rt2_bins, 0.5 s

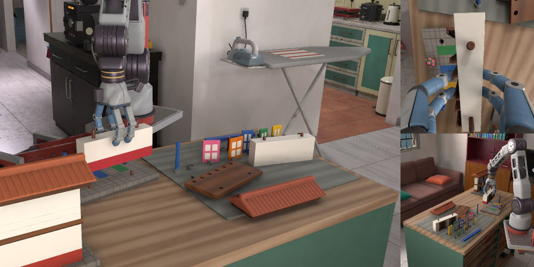R 505 -413 148, 2 1 -100, 93 -36 1, 44, tips 18 -30 146, 18 30 146, -18 30 146, -18 -30 146. Base. Camera 1217 -1428 603, -39 86 -34, 90 43 5

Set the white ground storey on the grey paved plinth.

0 121 123 103 128 129 131 197 128 128 128 128 128 128 128 128 128 128 128 128 128 128 128
